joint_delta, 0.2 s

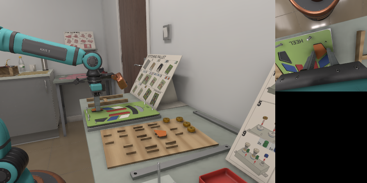R joints 26 -14 121 0 73 -8, 456 -190 38, 0 0 -100, 30 95 0, 38. Camera 112 -980 310, 58 78 -24, 79 -61 -4

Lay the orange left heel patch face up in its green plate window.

R500500504500496500497
